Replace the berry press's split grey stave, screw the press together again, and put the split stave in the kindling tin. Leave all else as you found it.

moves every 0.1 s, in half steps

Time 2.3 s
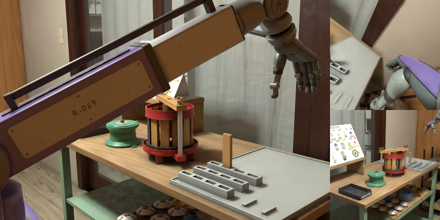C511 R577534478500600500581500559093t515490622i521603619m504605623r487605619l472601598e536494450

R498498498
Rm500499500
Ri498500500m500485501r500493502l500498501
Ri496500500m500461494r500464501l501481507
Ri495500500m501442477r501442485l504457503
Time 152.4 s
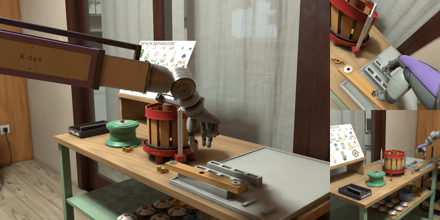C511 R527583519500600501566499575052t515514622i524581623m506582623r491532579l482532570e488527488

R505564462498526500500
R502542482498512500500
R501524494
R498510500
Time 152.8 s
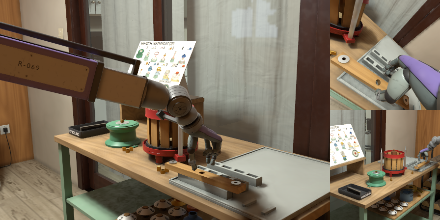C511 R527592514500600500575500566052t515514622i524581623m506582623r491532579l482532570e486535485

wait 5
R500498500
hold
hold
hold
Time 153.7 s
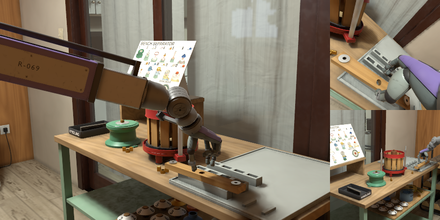C511 R527593514500600500575500566052t515514622i524581623m506582623r491532579l482532570e486535486

R500508500
R500516500500498500500
R500524500500494500500
R498528500500494500500
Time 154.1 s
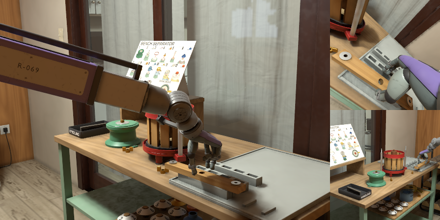C511 R527596514500600500573500568052t515514622i524581623m506582623r491532579l482532570e487537486

R500526500500494500500
R500522500
R500512498
R498504498
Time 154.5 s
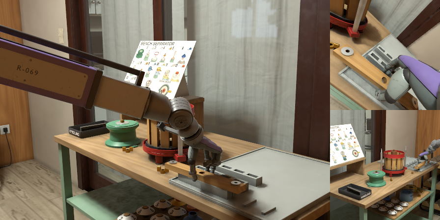C511 R528600514500600500572500569052t515514622i524581623m506582623r491532579l482532570e487541486

hold
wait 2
Rt500503500i500496500m500496500
Rt500505500i500494500m500494500
hold
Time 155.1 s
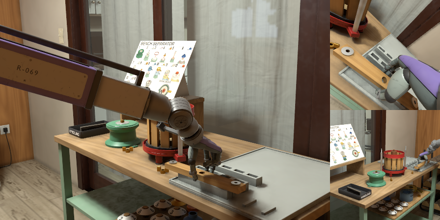C511 R527600514500600500572500569045t515517622i524576623m506577623r491532579l482532570e487541486

Ri500495500m500494500
Ri500495500m500494500
Ri500495500m500494500
Rt500502500i500496500m500494500
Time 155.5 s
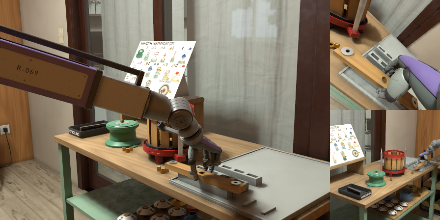C511 R527600514500600500572500569036t515519622i524571623m506570623r491532579l482532570e487541486

Rt500504500i500496500m500494500
Rt500505500i500496500m500499499
Rt500501500i500495500
Rt500508498i499497499m500494498r500499498l500500499
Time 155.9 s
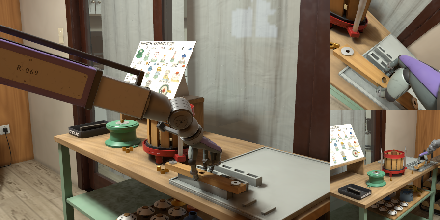C511 R527600514500600500572500569034t515520622i524568623m506569623r491532579l482532570e487541486

Rt501516496i499493498m500489497r500499496l501499497
Rt502523493i498490497m499487496l502499496
Ri499490498r501499496l502500496
Rm499488496r500499496l502500496
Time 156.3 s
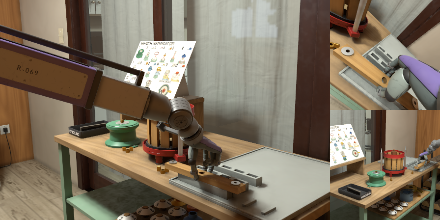C511 R527600514500600500572500569031t515522622i523568623m506567623r492531575l483531566e487541486

Rr500499496l501499496
Ri499490498r500499496l501499496
Rr500499496l501499496
Rr500499496l501500497
Rr500499496l500500498
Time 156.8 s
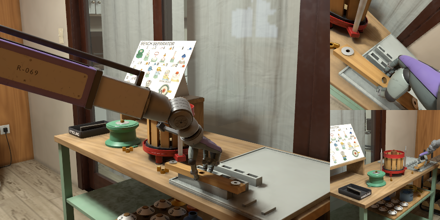C511 R527600514500600500572500569031t515522622i524568623m506567623r492529569l484530559e487541486

R500496500r500499496l500500498
R500492500
R498482500r500500496l500501499
R498474500
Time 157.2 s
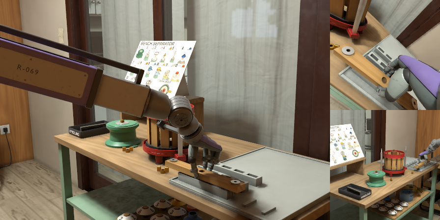C511 R527598514500600500572500569031t515522622i524568623m506567623r492528566l483531557e487540486

R497460504
R497446510
R493426519500504500500
R492416527500506500500
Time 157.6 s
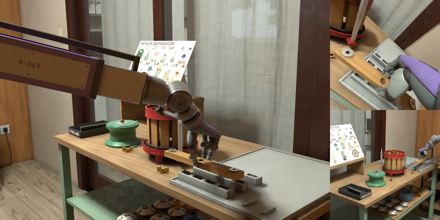C511 R527587517500600500573500568031t515522622i524568623m506567623r492528565l483531557e486532487

R489402537500506500500
R486396543500508500500
R486392545500508500500
R486390546502508500500
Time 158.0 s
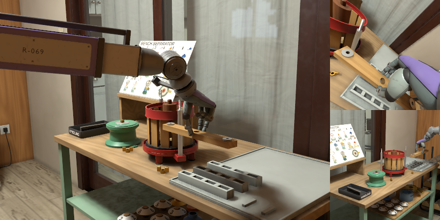C511 R524567525500600499577501564031t515522622i524568623m506567623r492528565l483531557e483515495

R485392548502508500500
R485396552500510500500
R484406560500510500500
R480420572500512500500
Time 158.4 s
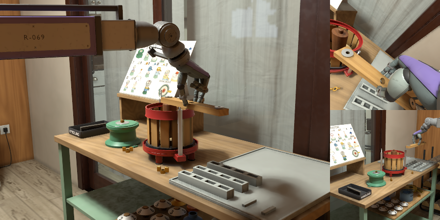C511 R521547537500600499581501559031t515522622i524568623m506567623r492528565l483531557e479499504

R474442585502514500500
R471458597500518500500
R470474605500518498500
R469482609500518500500
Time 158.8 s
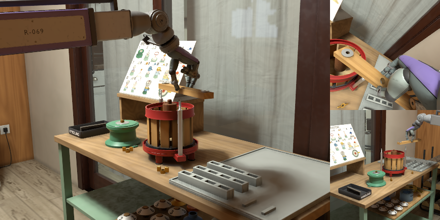C511 R515540556500600499587500549031t515522622i524568623m506567623r492528565l483531557e474491522

R467488611502520500500
R469490613502520500500
R469498609502520500500
R470506603502518500500
